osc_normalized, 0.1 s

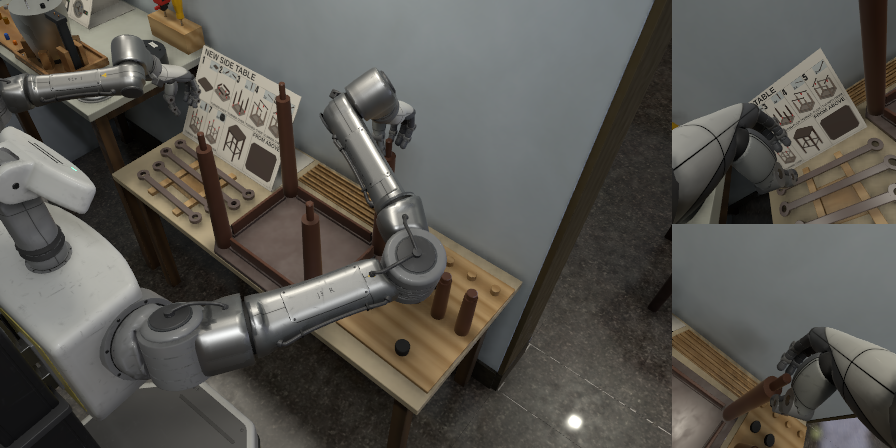R 747 -160 384, 0 0 -100, 100 5 0, 38, tips 14 22 133, 25 76 135, 6 77 135, -11 70 132. L 645 438 272, 0 0 -100, -100 0 0, 36, tips 14 -24 134, 25 -77 135, 6 -76 135, -11 -77 132. Base. Camera -103 -698 1218, 52 42 -74, 63 -78 0

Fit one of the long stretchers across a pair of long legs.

[-0.035, -0.101, 0.087, 0.000, 0.000, 0.014, -0.01, 0.000, -0.006, 0.002, 0.000, 0.000, 0.000, 0.000, 0.007, -0.001, 0.000, 0.019, 0.000, -0.001, 0.004, -0.001, 0.000, 0.000, 0.000, 0.31, 0.000, 0.000, 0.000, 0.000, 0.000, 0.000, 0.000, 0.000, 0.000, 0.000, 0.000, 0.000, 0.000, 0.000, 0.000]
